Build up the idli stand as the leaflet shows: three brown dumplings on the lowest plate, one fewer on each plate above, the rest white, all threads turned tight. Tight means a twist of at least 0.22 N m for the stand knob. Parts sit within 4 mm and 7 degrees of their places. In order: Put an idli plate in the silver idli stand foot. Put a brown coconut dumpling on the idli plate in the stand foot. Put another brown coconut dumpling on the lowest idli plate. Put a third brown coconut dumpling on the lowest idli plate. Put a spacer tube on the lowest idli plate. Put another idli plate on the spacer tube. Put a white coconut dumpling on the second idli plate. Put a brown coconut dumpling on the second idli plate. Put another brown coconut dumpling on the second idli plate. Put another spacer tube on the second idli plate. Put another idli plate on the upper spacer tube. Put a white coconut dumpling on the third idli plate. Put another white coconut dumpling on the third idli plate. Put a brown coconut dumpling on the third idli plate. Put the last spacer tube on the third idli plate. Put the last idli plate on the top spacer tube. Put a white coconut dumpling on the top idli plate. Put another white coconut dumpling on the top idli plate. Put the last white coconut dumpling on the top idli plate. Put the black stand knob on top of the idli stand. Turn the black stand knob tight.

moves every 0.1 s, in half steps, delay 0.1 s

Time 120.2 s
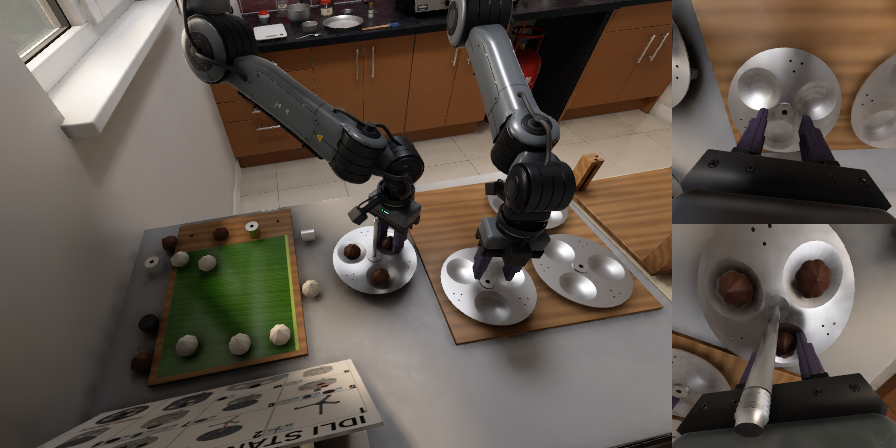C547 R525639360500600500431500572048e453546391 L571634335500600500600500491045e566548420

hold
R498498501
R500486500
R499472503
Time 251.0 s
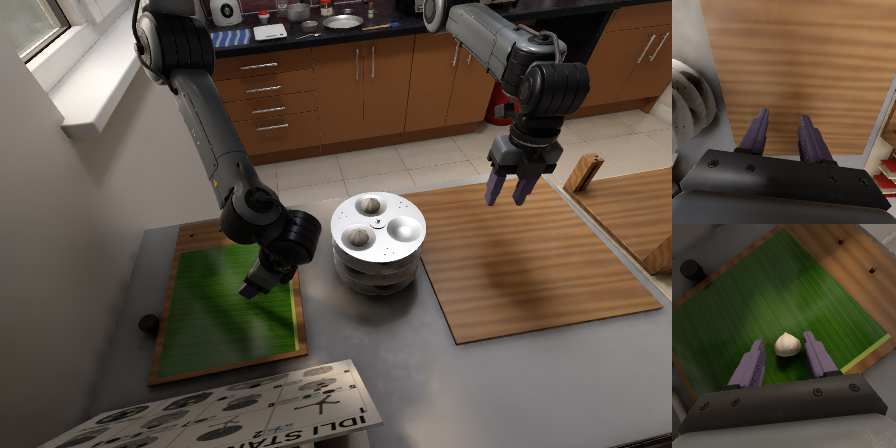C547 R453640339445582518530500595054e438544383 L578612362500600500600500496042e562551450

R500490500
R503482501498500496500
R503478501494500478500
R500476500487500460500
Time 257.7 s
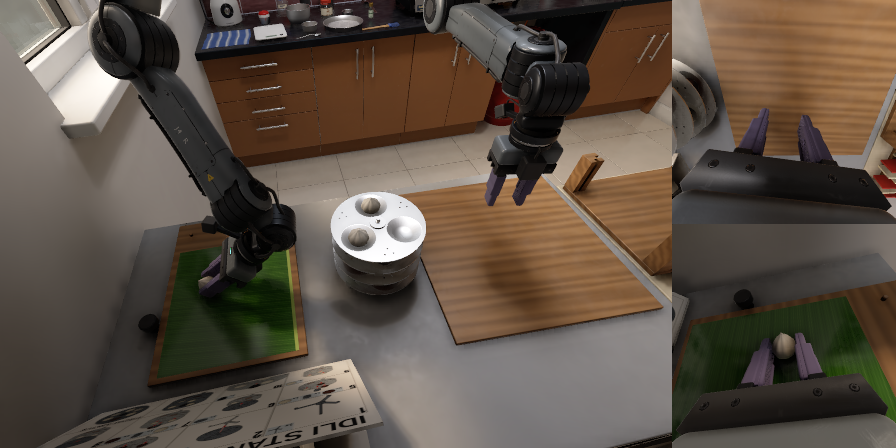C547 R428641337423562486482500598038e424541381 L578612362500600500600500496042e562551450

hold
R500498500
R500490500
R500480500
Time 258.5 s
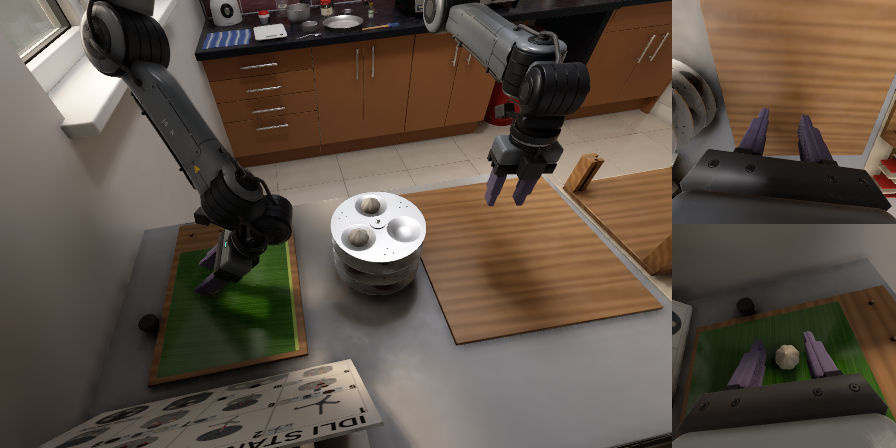C547 R429633338426567495493501600054e418542388 L578612362500600500600500496042e562551450

R503504510496562464500
R504504509491562464500
R505504506486562467500
R505504502482564469500
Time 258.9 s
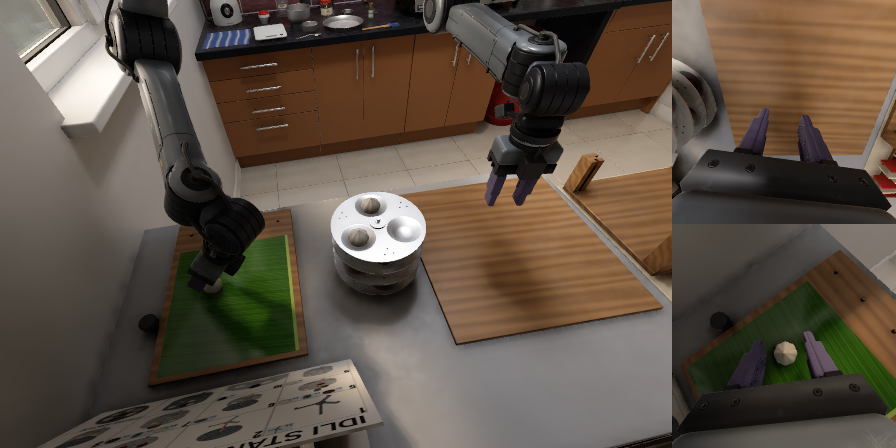C547 R429633340451585521539500592054e423547400 L578612362500600500600500496042e562551450

R506502499479564470500
R505500497476562474500
R505500496473562477500
R504500494471562481500
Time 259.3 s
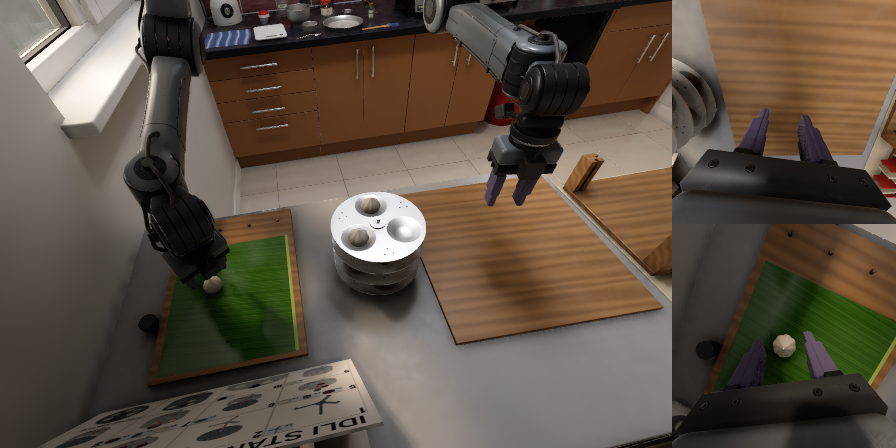C547 R431634340483596522578500562054e430550411 L578612362500600500600500496042e562551450

R502500495469558486500
R499500494471550490500
R499500494479536493500
R500498496488522497500
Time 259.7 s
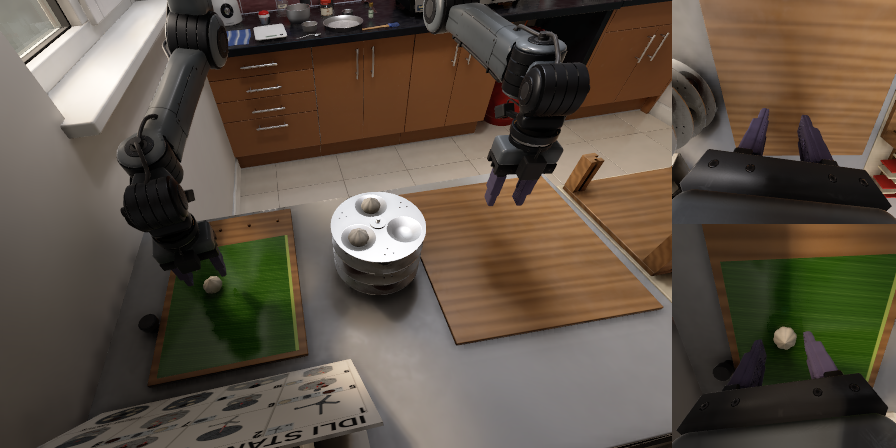C547 R431634338499600504597500525054e436551421 L578612362500600500600500496042e562551450

R501498497493510499500
R500500500
R500502500500500500500
hold
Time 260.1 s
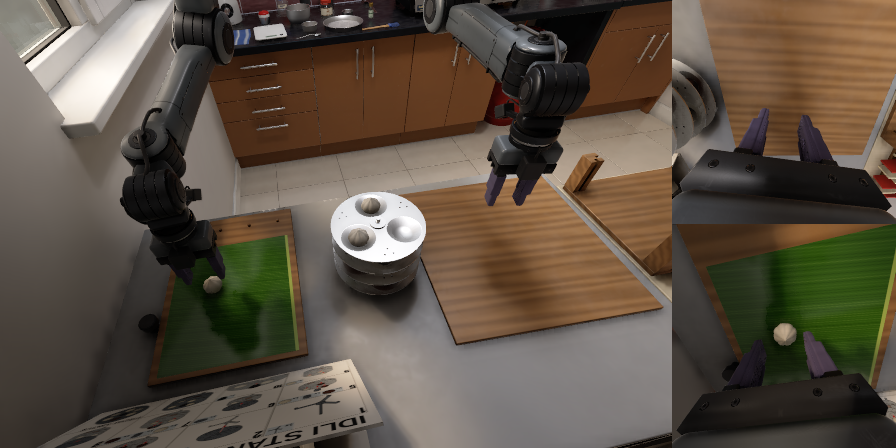C547 R431634338500600500598500518054e436551423 L578612362500600500600500496042e562551450

hold
hold
R500506500
R503516501
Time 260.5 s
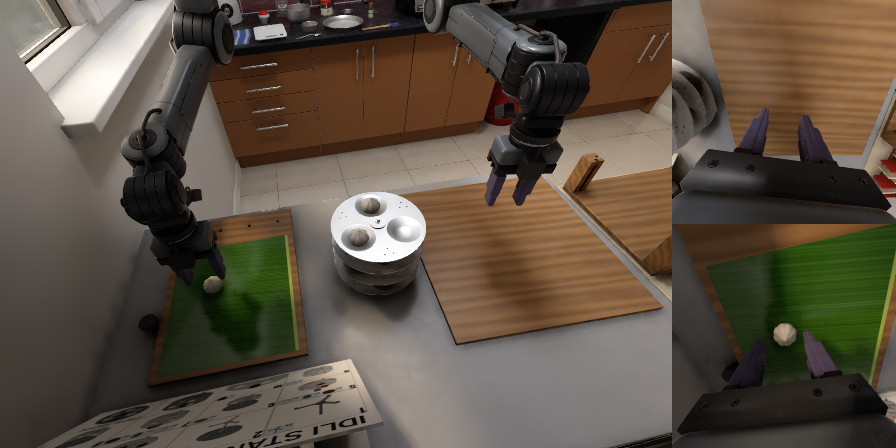C547 R431634338500600500598500518054e436551423 L578612362500600500600500496042e562551450

R503528501
R501536502
R500532500
R500520500500500500477
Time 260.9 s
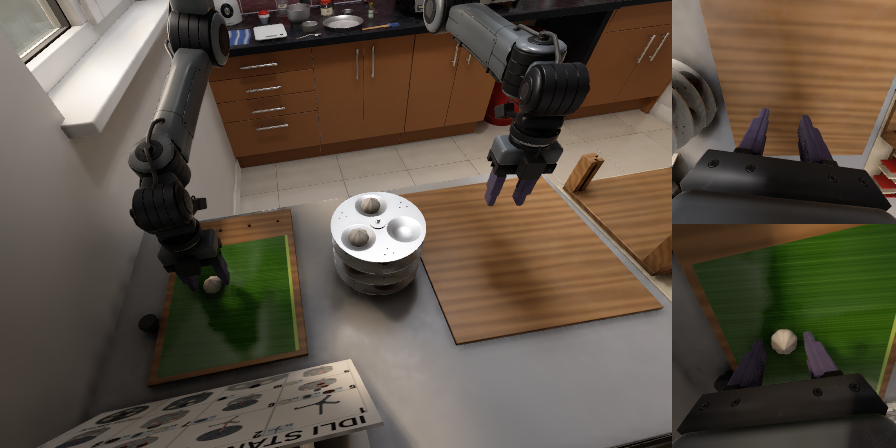C547 R431641338500600500598500518054e434551421 L578612362500600500600500496042e562551450

R500508500
hold
R500500500
hold
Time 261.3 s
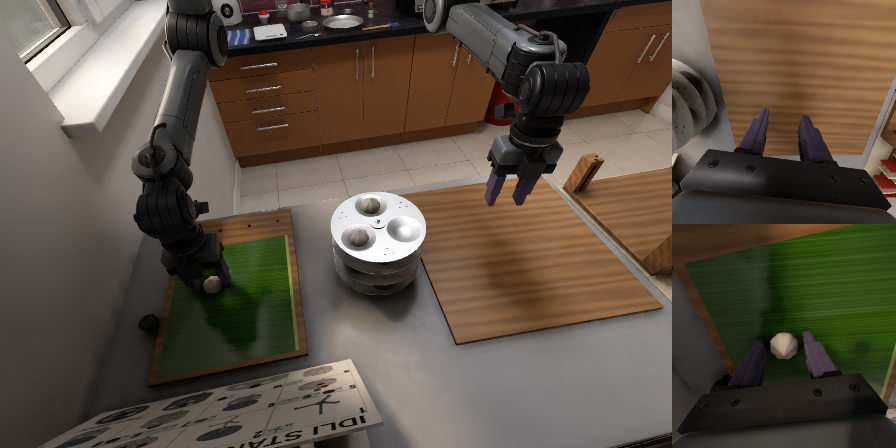C547 R431642338500600500598500518039e434551420 L578612362501600500600500496042e562551450

hold
hold
hold
R500498500
R500486500
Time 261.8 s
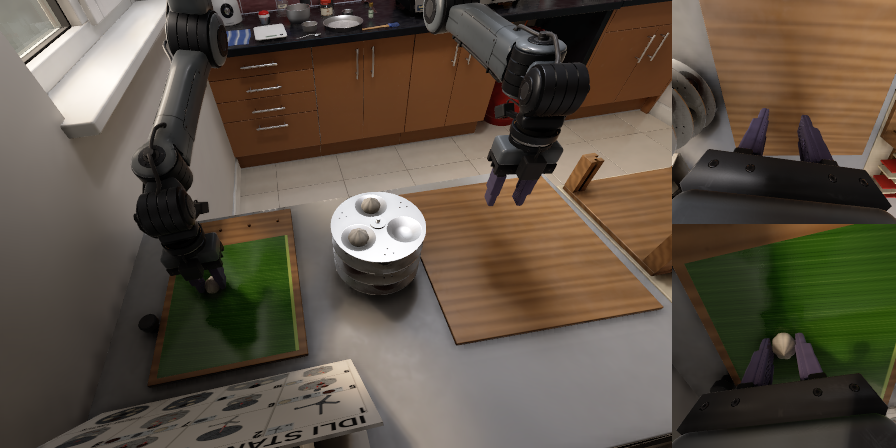C547 R431642338500600500598500518032e434551420 L578612362500600500600500496042e562551450

R504468500
R519444502500498500500
R538426504500496500500
R570432506500492500500
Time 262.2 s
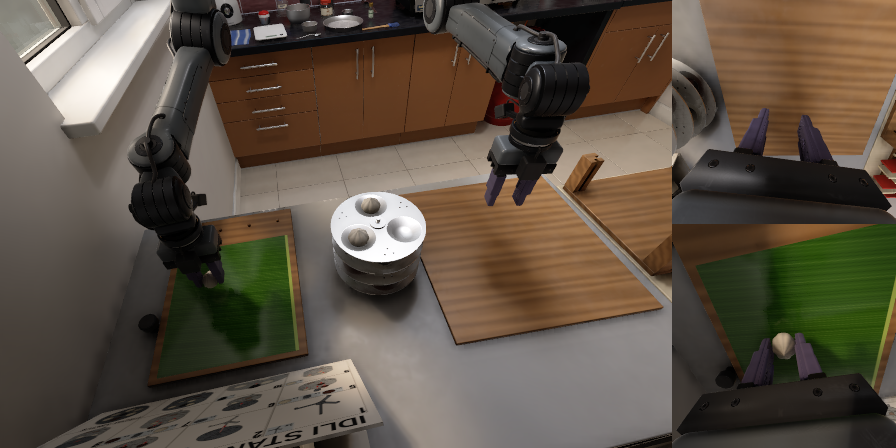C547 R434633338500600500598500519032e437551425 L578612362500600500600500496042e562551450

R597444508500488500500
R612452510502486499500
R614456509502486499500
R614458509500486500500
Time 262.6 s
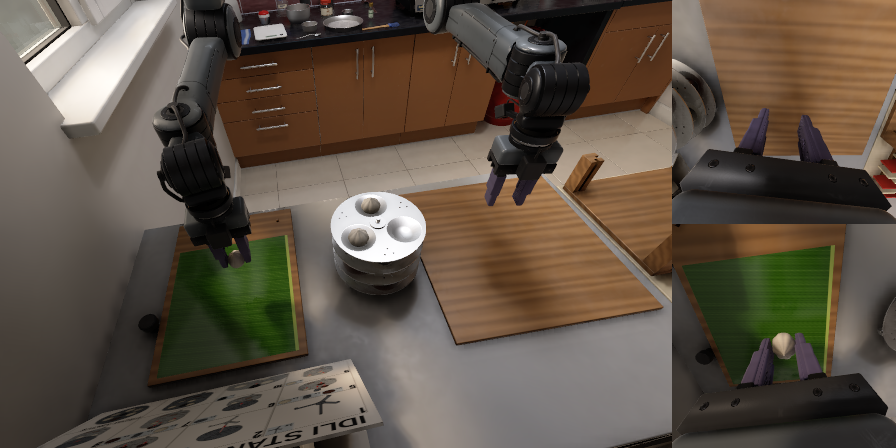C547 R456620340500600500596500528032e440551427 L578612362500600500600500496042e562551450

R612456510500486500500
R612456510502486499500
R612456510502486499500
R612456510500486500500
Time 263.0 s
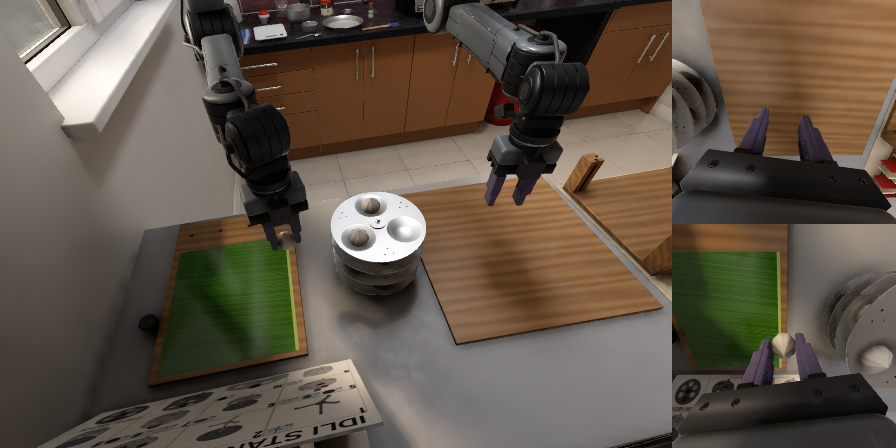C547 R481610343500600500592500538032e442551423 L578612362501600500600499496042e562551450

R611456508500486500500
R613456507502486499500
R614458509501486497500
R613462512499486498500
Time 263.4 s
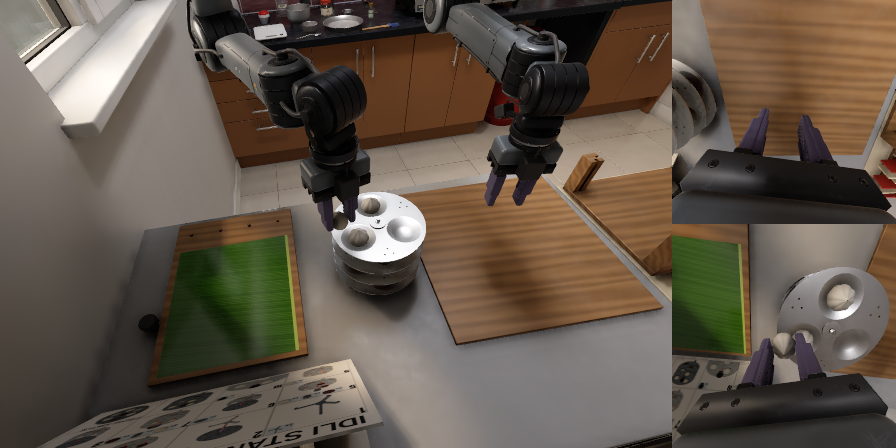C547 R506601345500600500588500548032e451551414 L578612362501600500600499496042e562551450

R607474510500488500500
R586512507500490500500
R560544504502492499500
R529550504
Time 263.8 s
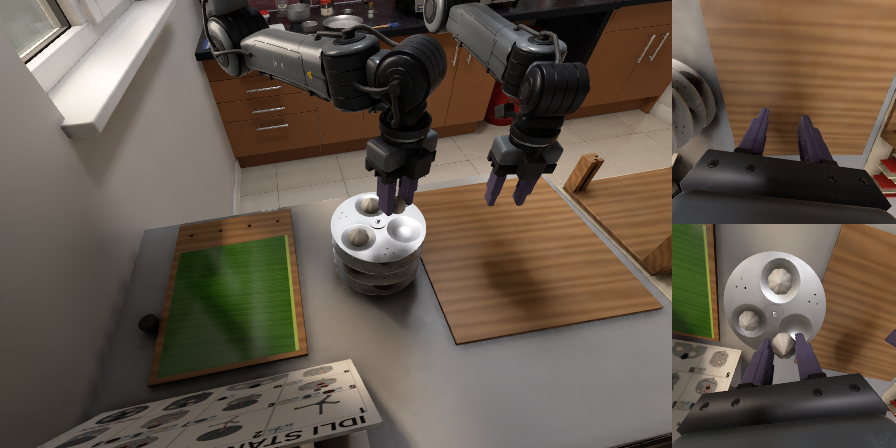C547 R527600347499600500583501556032e460549405 L579612362501600500600499496042e562551450

R510538502
R500520500499500498500
hold
R500502500
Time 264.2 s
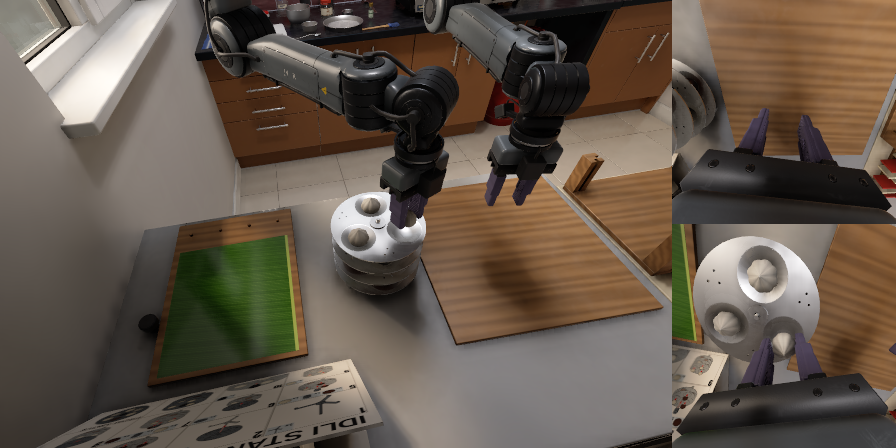C547 R529606347500600500583500556032e460549404 L578612362501600500600500496042e562551450

hold
hold
hold
R498504501
R498512501
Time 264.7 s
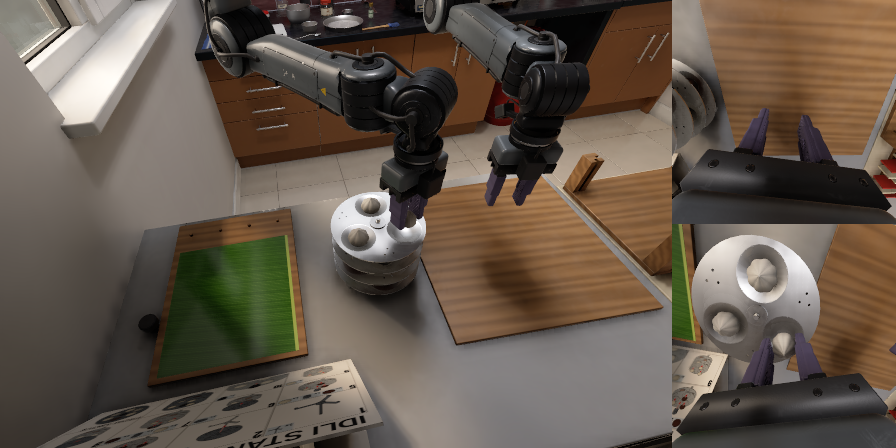C547 R529606347500600500583500556032e460549405 L578612362500600500600500496042e562551450

R497520499
R499524498
R500522500
R500516500500500500515
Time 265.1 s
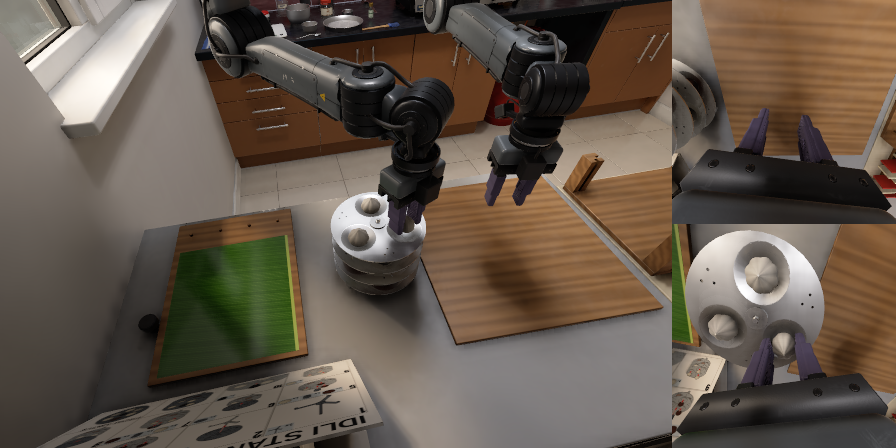C547 R529611347500600500583500556032e459549404 L578612362500600500600500496042e562551450

hold
hold
hold
hold
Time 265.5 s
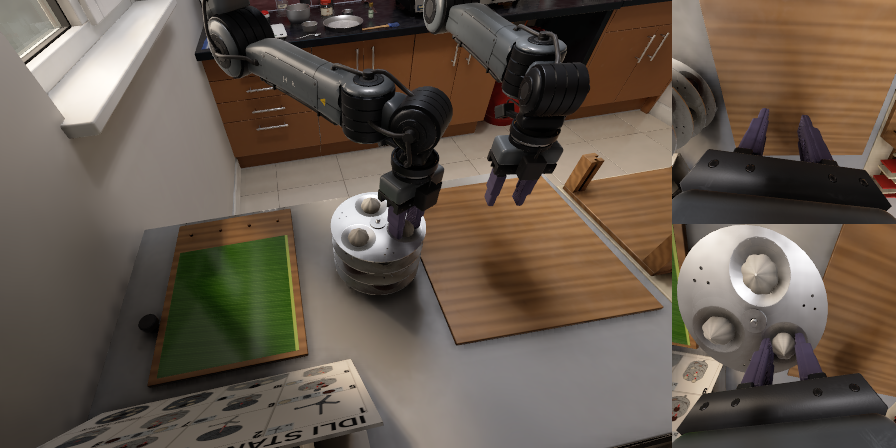C547 R529612347500600500583500556042e459548403 L578612362500600500600500496042e562551450

hold
R501498502
R501486502
R498470501
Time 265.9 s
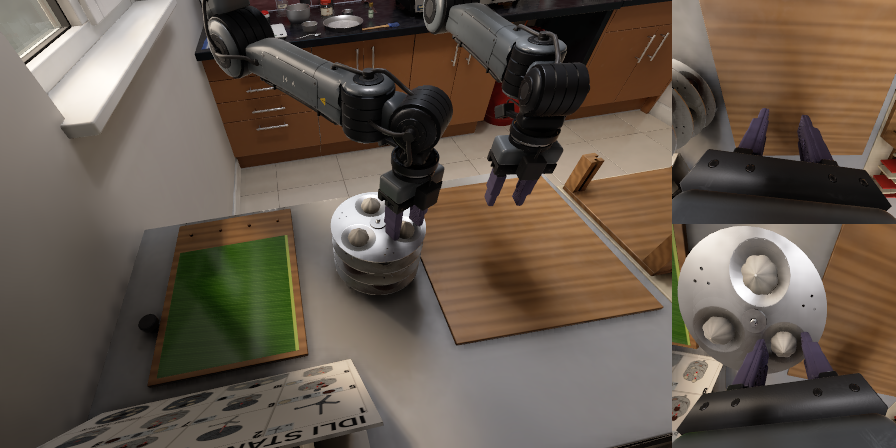C547 R529611347500600500583500556047e459549404 L578612362500600500600500496042e562551450

R492444497
R479426494
R449442487
R417474480
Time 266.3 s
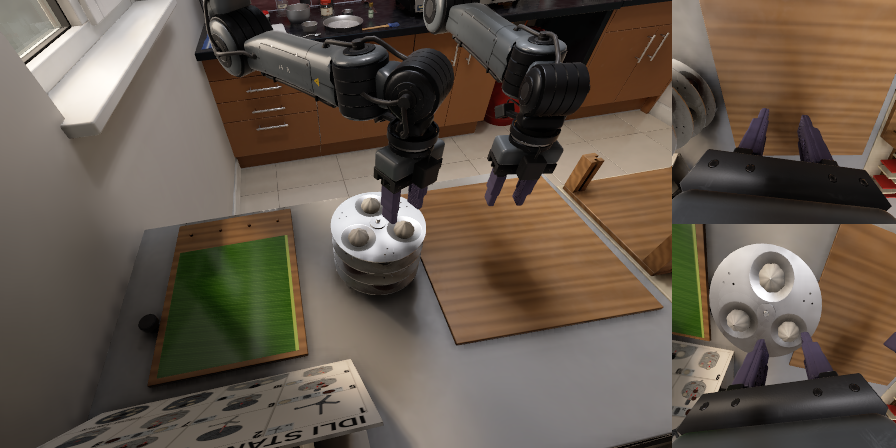C547 R523598346501600500583499556047e458549408 L579612362501600500600500496042e562551450

R396508475
R391530473500500500504
R391538473
R391538473
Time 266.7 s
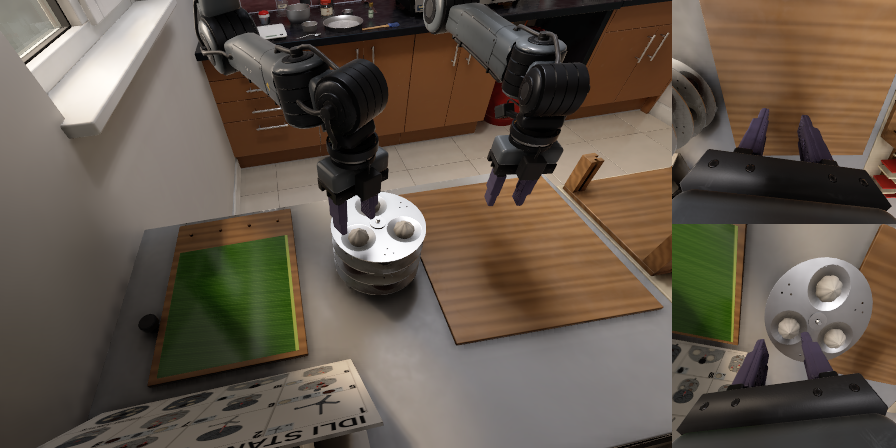C547 R500603340501600500583499556047e450551414 L578612362500600500600500496042e562551450

R391538473
R389538474
R390538476
R391538473
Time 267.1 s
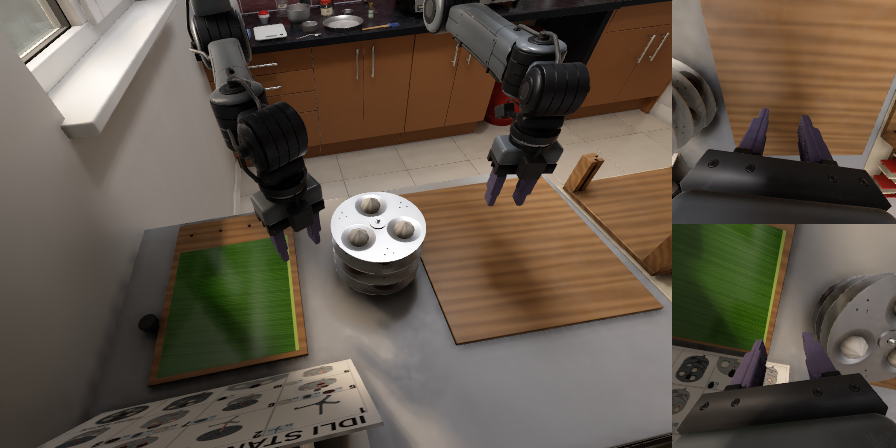C547 R475611334501600500583499556051e445551418 L578612362500600500600500496042e562551450

R391538473
R391538473
R391538473
R391536473e465498470
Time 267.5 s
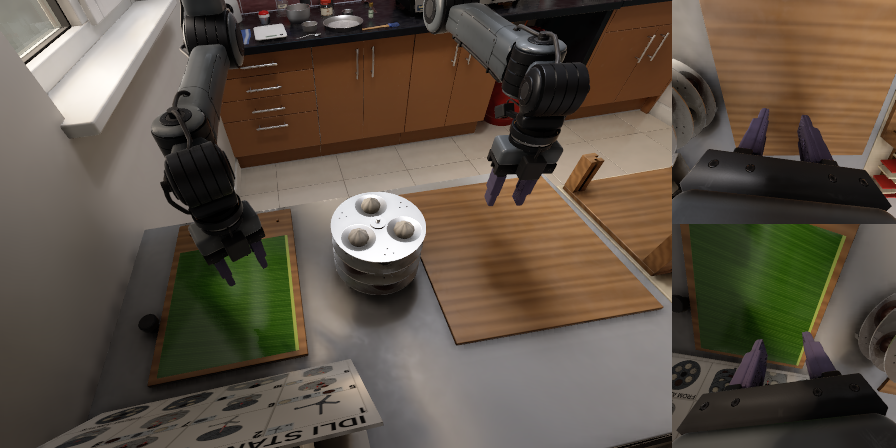C547 R451620328501600501583499556051e441551415 L578612362500600500600500496042e562551450

R391536473e458496465
R391536473e457494463
R392538475e457492461
R394536474
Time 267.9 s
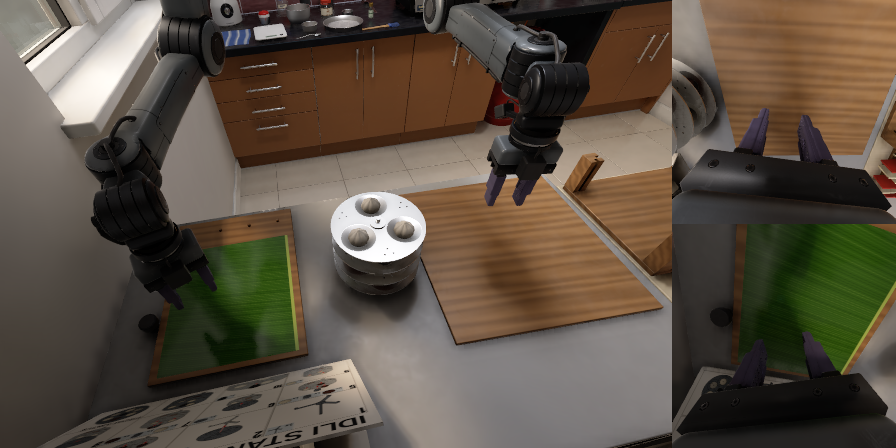C547 R427628322501600500583499556051e432550406 L578612362500600500600500496042e562551450

R399534476
R412530479
R437520484
R462512490
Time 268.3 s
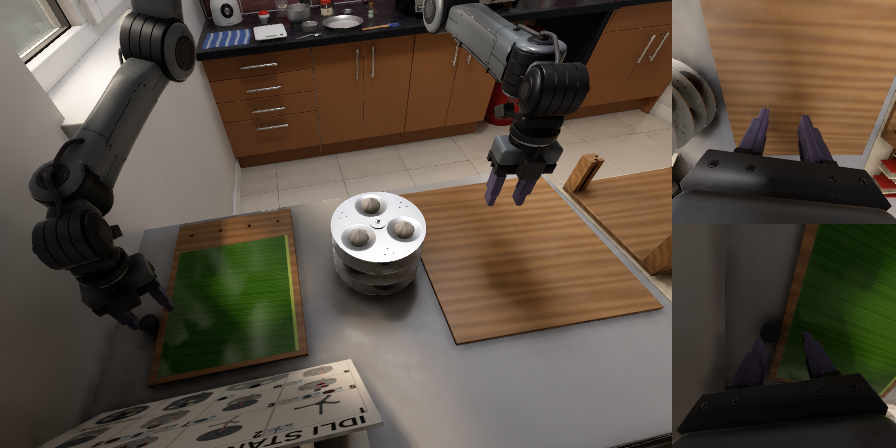C547 R408635317501600500583499556051e423546397 L578612362500600500600500496042e562551450

R485506496
R496502500
hold
hold
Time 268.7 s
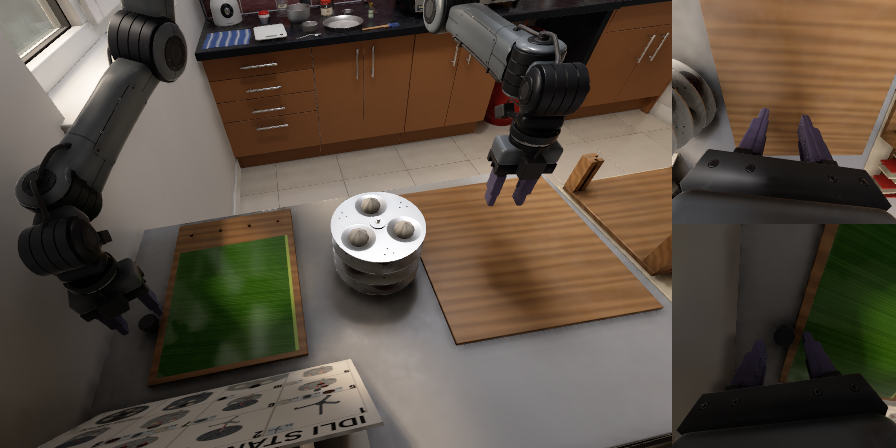C547 R406636317501600500583499556051e422546396 L578612362500600500600500496042e562551450

hold
R501504502
R500512504
R498522505
R497530504
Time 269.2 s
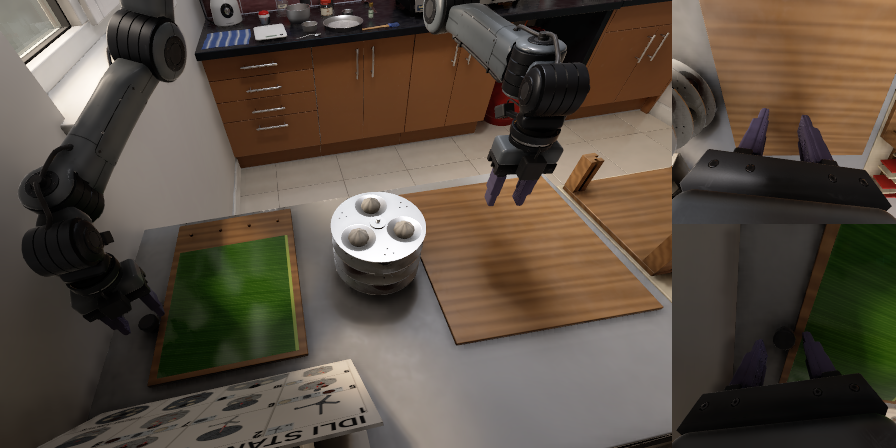C547 R406638318500600500583499556051e421545395 L578612362500600500600500496042e562551450

R500524500
R500516500500500500467
hold
R500502500
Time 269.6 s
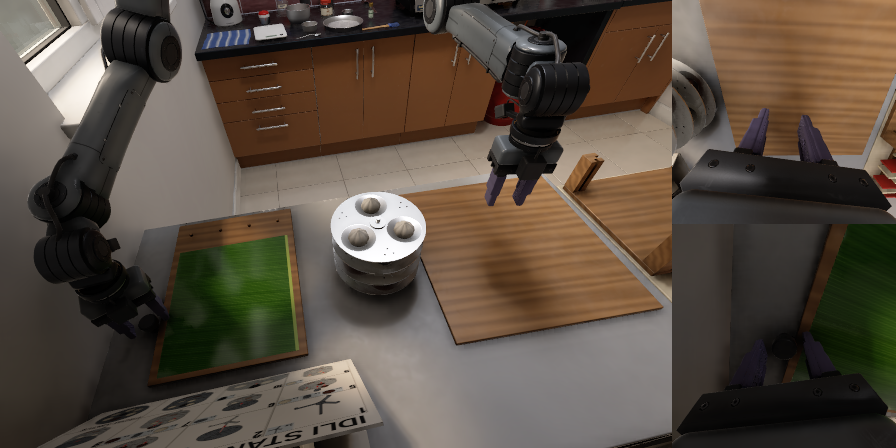C547 R405642318501600500583499556051e420545394 L578612362500600500600500496042e562551450

hold
hold
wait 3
R500498500
R500486500
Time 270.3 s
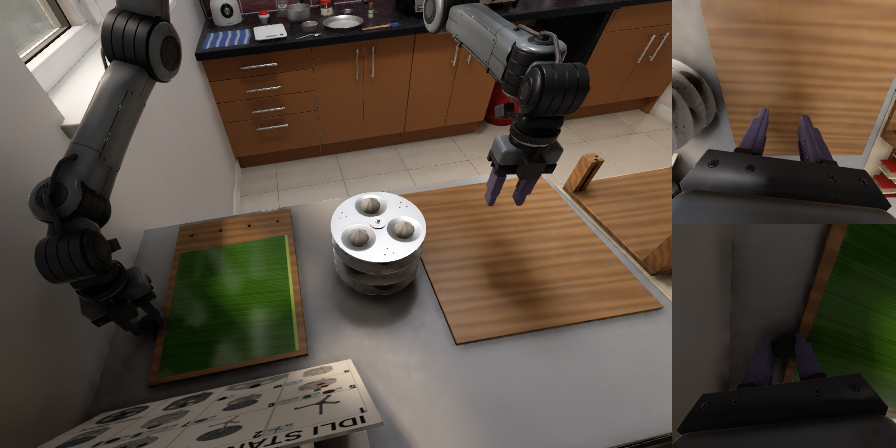C547 R406642318500600500583499556032e420545394 L578612362500600500600500496042e562551450

R504472503500498500500
R519460520500486500500
R538454542500474500500
R556458564500460500500
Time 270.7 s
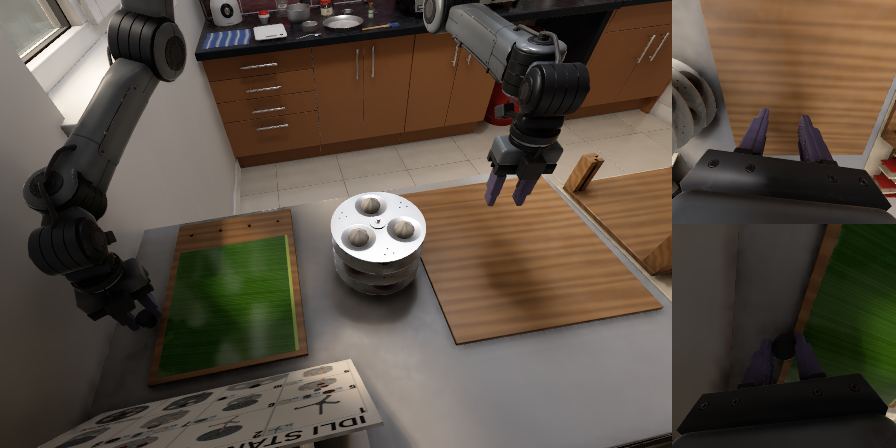C547 R408635320500600500578500562032e423547403 L578612362500600500600500496042e562551450

R569466578500448500500
R578470582502444499500
R582468580502444499500
R584466577502442499500
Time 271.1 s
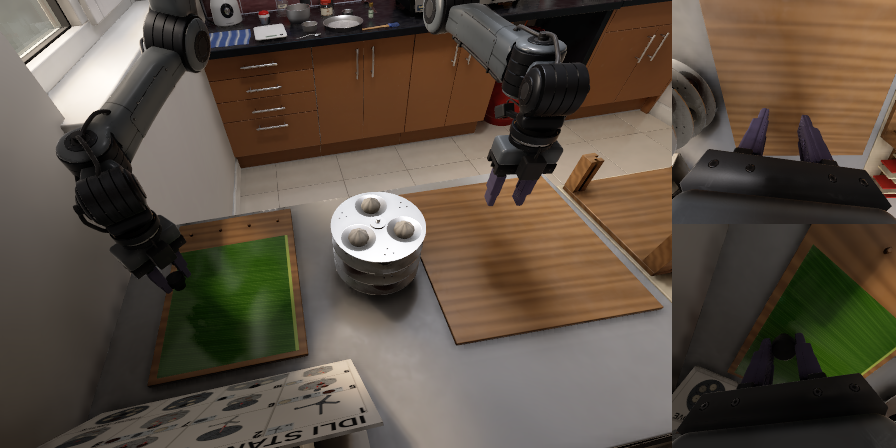C547 R424627337500600500549500587032e428550421 L578612362500600500600500496042e562551450

R587468573502440499500
R593468568502438499500
R598466559502438499500
R602464550502436499500
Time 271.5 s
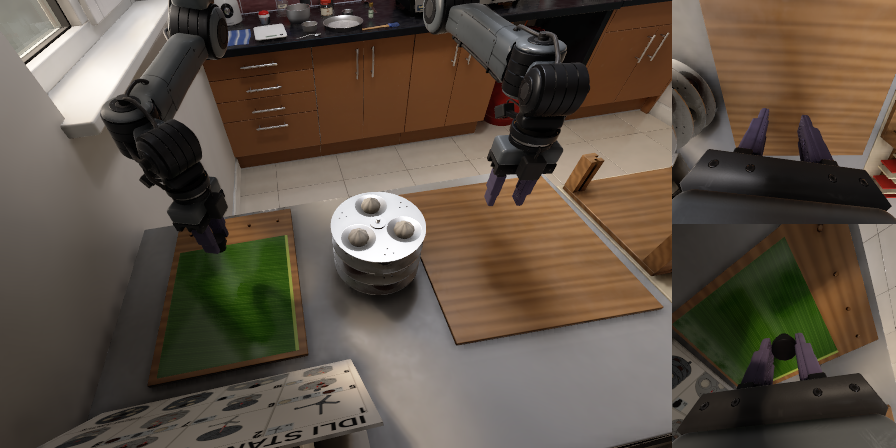C547 R443619353500600500506500600032e434550433 L578612362500600500600500496042e562551450

R606464539502436499500e549498532
R612464528500436500500e546496522
R613464518499436498500e548500503
R611464499499438498500e548502485
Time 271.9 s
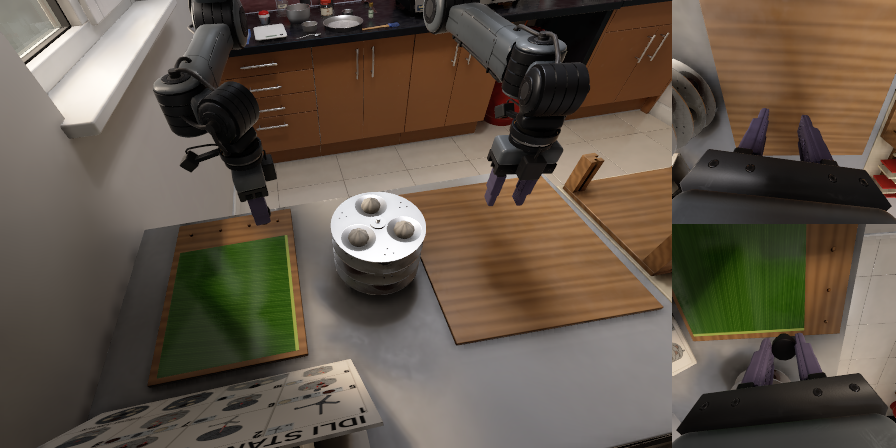C547 R467611361500600500458500591032e444549437 L578612362501600500600499496042e562551450

R613466489502442499500e556502473
R613468481502444499500e551504459
R611468472500444500500e549502449
R610468471500446500500e540502445
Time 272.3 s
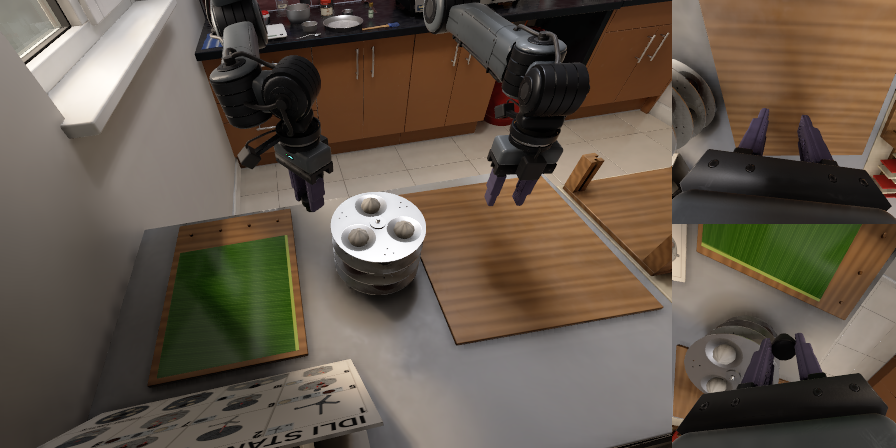C547 R492603358500600500423500563032e456550428 L578612362501600500600499496042e562551450

R607470472499448498500e528500444
R591486478499452498500e517498443
R573506480499462498500
R541522489499478498500
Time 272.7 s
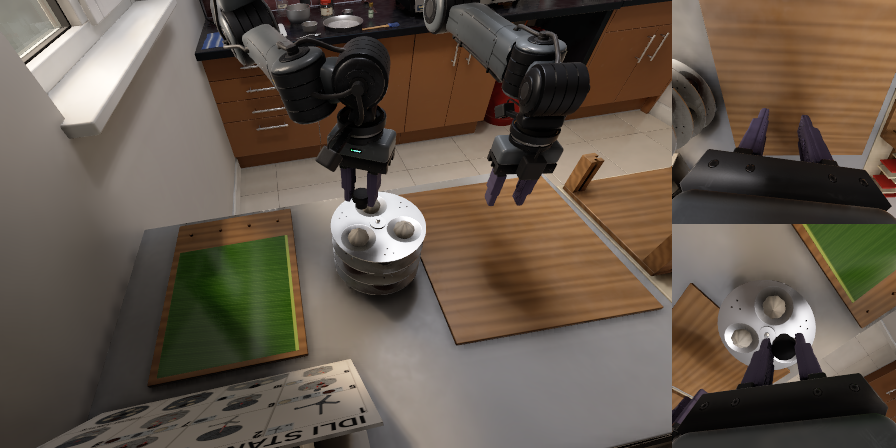C547 R513599352500600500405500530032e461549416 L578612362501600500600499496042e562551450

R516526497
R503518501
R500506500500500500500
hold
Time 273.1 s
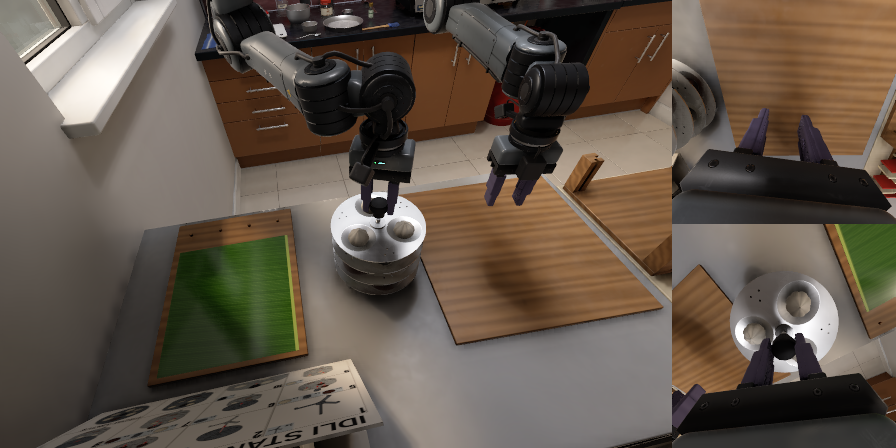C547 R517603351500600500403500524032e459549412 L578612362500600500600500496042e562551450

hold
hold
R498508496
R497514495
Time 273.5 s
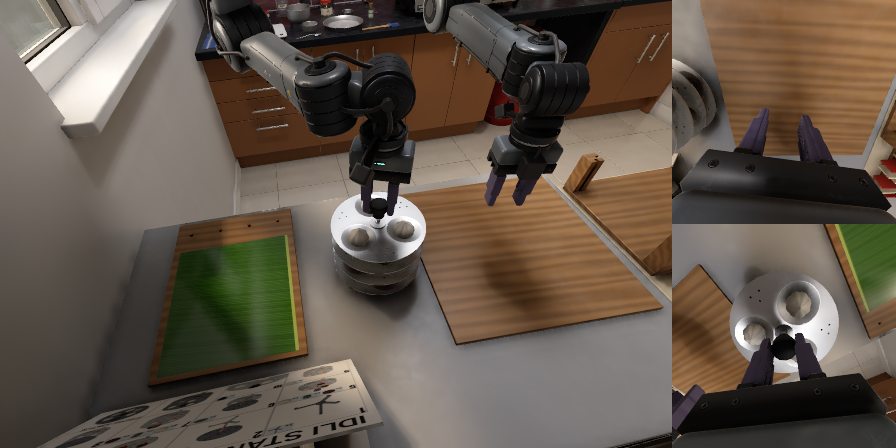C547 R517604351500600500403500523032e459549411 L578612362500600500600500496042e562551450

R496516497
R500514500
hold
R497504499
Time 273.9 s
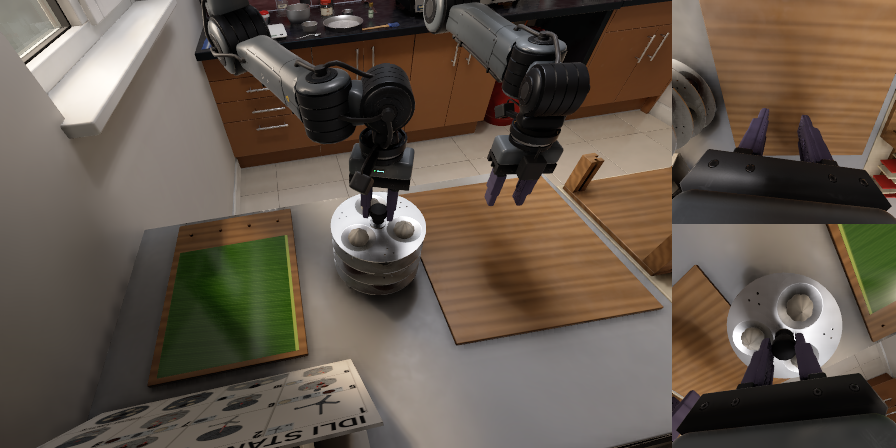C547 R517606350500600500403500523032e457550410 L578612362500600500600500496042e562551450

hold
hold
R497504499500526500500
R497502499500554500500
R497502499500580500500
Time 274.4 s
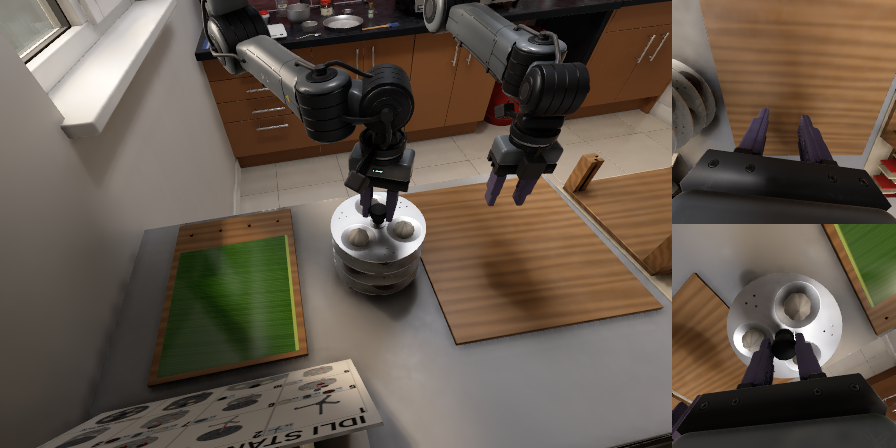C547 R517606351500600500409500542032e456550410 L578612362501600500600500496042e562551450

R498504501500602500500
R498504501500614500500
R498504501500616500500
R498504501500614500500
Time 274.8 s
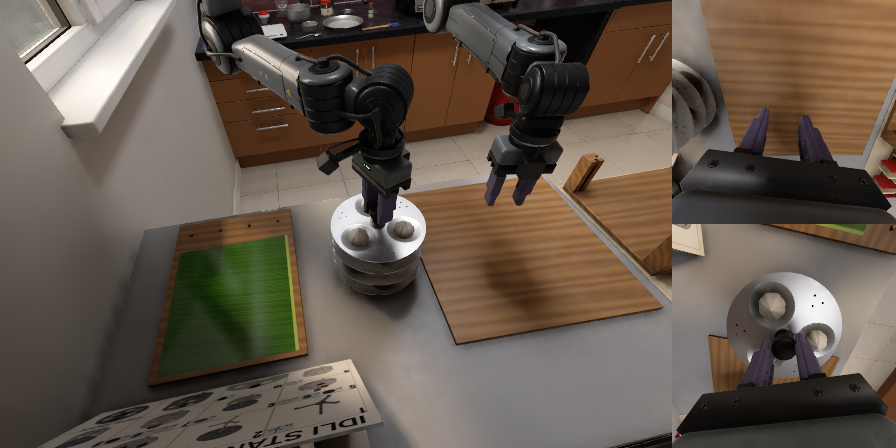C547 R517606351500600500468500595032e453550412 L578612362500600500600500496042e562551450

R498504501500614500500
R498506501500616500500
R500506500500616500500
R500506500500614500500
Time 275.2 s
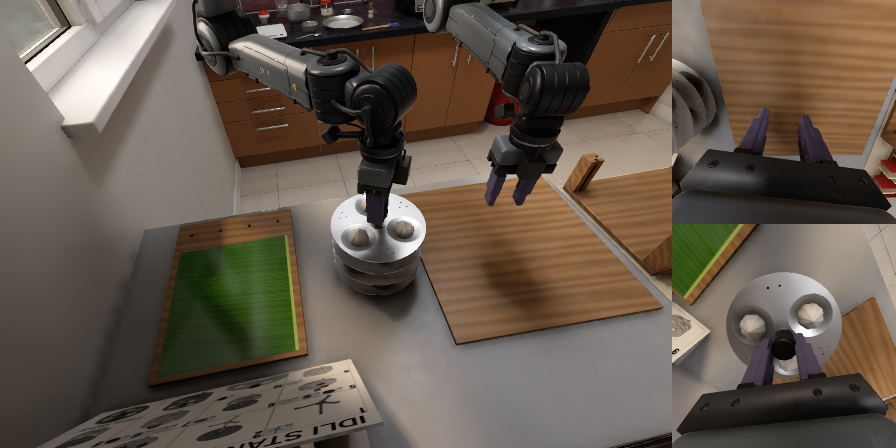C547 R517606351500600500552500585032e450551412 L578612362500600500600500496042e562551450

R500506500500614500500
R500506500500616500500
R499506498500616500500
R499506498500616500500
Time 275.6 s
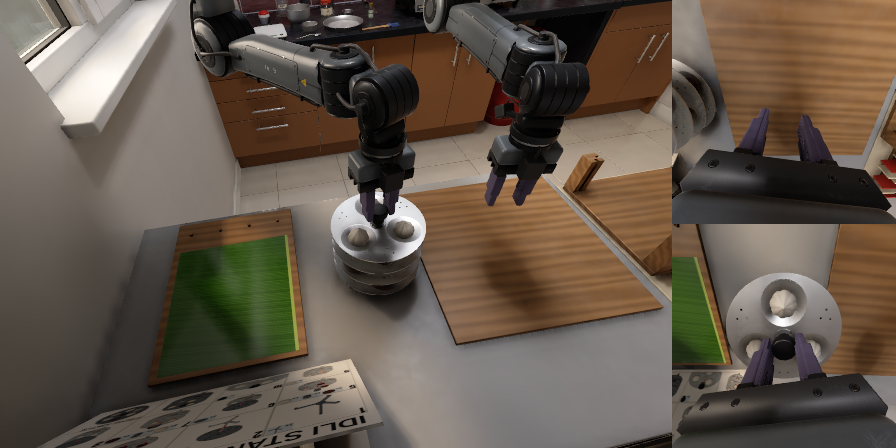C547 R517606351500600500599500515032e449551411 L578612362500600500600500496042e562551450

R499506498500614500500
R499506498500614500500
R499506498500616500500
R498506496500616500500
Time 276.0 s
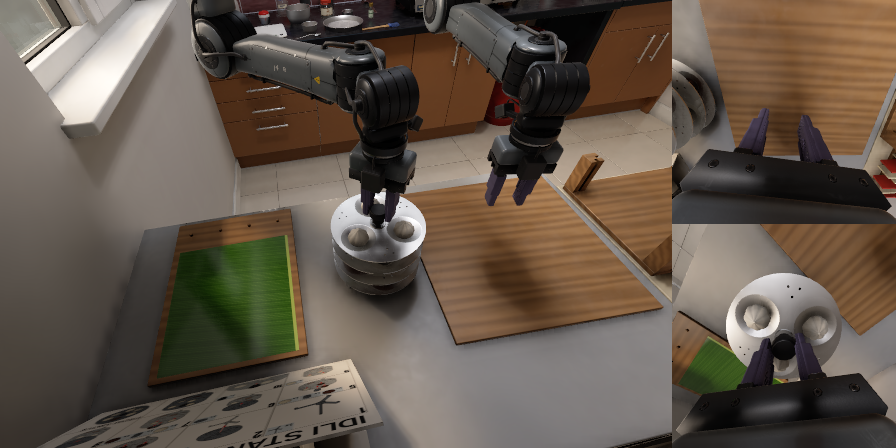C547 R517606351500600500575500434032e451550407 L578612362501600500600499496042e562551450

R498506496500614500500
R498506496500616500500
R498506496500616500500
R496506497500614500500
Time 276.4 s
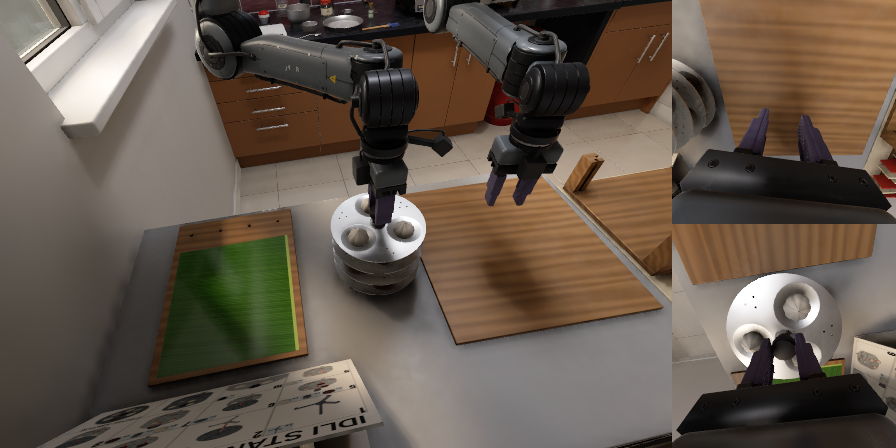C547 R518606351500600500498500400032e455549403 L578612362501600500600499496042e562551450

R496506497500614500500e509498496
R496506497500614500500e502502504
R496506497500612500510e504500503
R496506497500592500500e504498505
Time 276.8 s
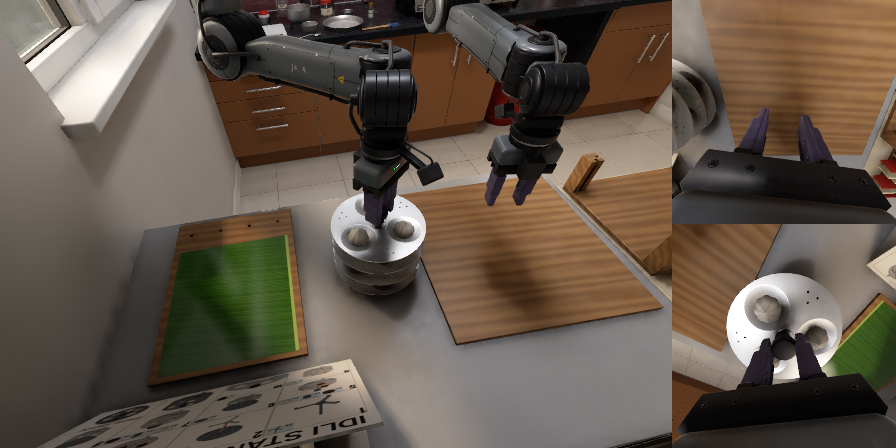C547 R517606351500600500423500436032e456549402 L578612362501600500600499496042e562551450

R497506499500562500500
R496504502500512500500
R496502502500464500500
R499498503500426500500
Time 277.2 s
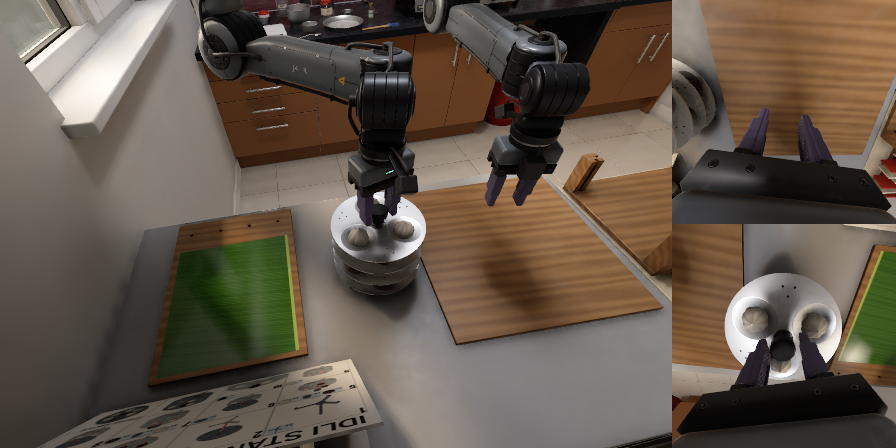C547 R517607351500600500416500446042e455549402 L578612362500600500600500496042e562551450

R501498502500402500500
R500498500500394500500
R500500500500392500500
R500500500499392498500
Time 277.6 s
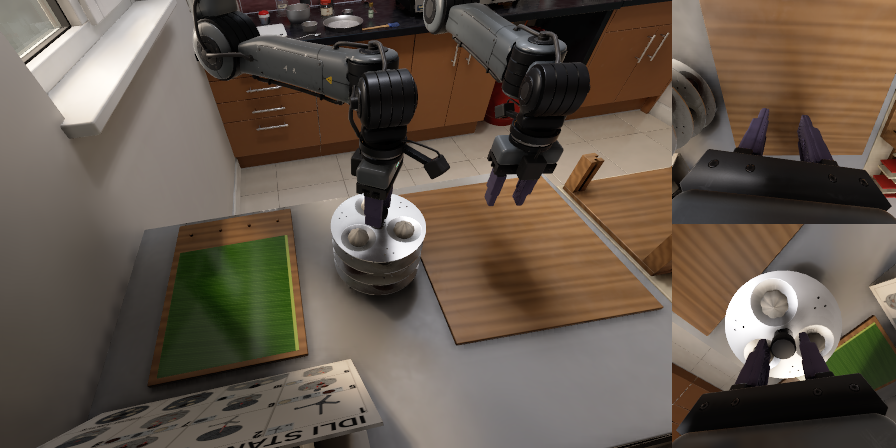C547 R517607351499600500480500402042e452550406 L578612362500600500600500496042e562551450

R500500500501392497500
R500500500500392500500
R502500499500392500500
R500500500500392500500
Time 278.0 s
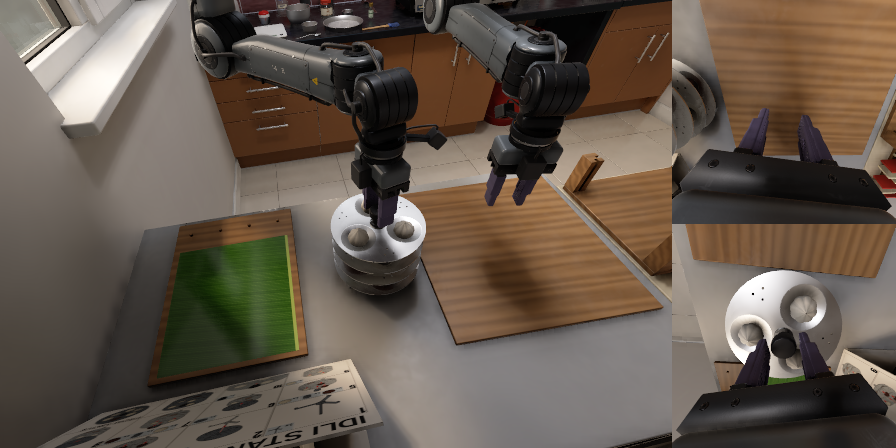C547 R517607351500600500559500420042e450551409 L578612362500600500600500496042e562551450

R500500500500392500500
R500500500500392500500
R500500500502392499500
R500500500502392499500
